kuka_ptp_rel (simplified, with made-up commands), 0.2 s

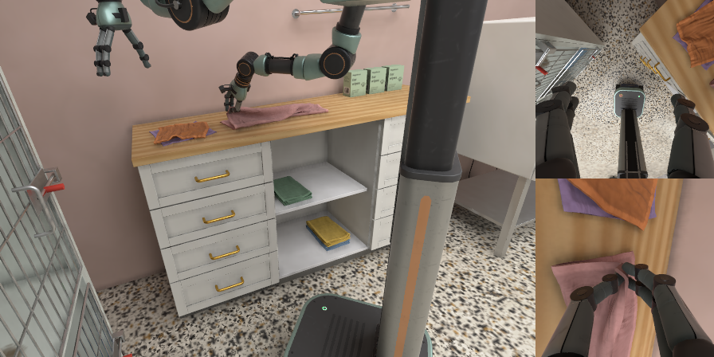R joints 11 9 83 -9 -57 37, 616 -367 957, 59 -28 -76, 63 -44 64, 0, tips 0 -7 146, 12 4 147, -12 5 147. L joints 57 -16 58 -10 -116 100, 639 92 1182, 0 0 -100, 0 -100 0, 126, tips 0 75 145, 12 -74 147, -12 -74 147. Torso joints 901. Camera -54 730 1249, 39 -81 -44, -91 -40 -7

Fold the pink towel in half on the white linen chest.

R: PTP_REL {A1 2.88, A2 -0.17, A3 -5.87, A4 -2.21, A5 3.09, A6 2.43}
R: GRIP(0.1)
L: PTP_REL {A1 -0.09, A2 -0.03, A3 0.22, A4 -0.05, A5 -0.11, A6 -0.04}
